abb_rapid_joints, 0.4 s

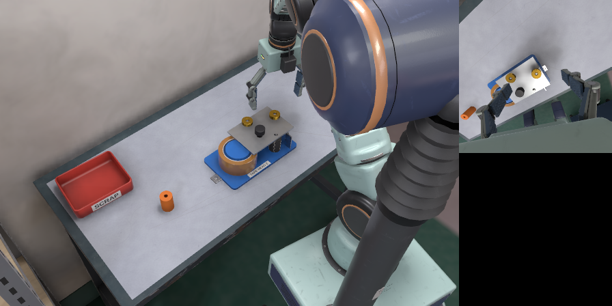R joints -13 31 -32 105 22 50 155, 498 -101 140, 1 1 -100, -9 -100 -1, 120. Torso joints 354. Base. Camera -235 428 997, 56 -30 -77, -47 -88 0
MoveAbsJ [-12.6,31.1,-31.9,105.1,21.7,49.5,155.5], vmax, fine, tool0;
g_MoveTo 120.0;
Set_torso [354.2];
Set_base [0.0,0.0,0.0];

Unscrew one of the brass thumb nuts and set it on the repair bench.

MoveAbsJ [-12.4,32.4,-31.8,105.5,22.9,48.3,156.4], vmax, fine, tool0;
g_MoveTo 80.0;
Set_base [-0.1,0.0,0.0];
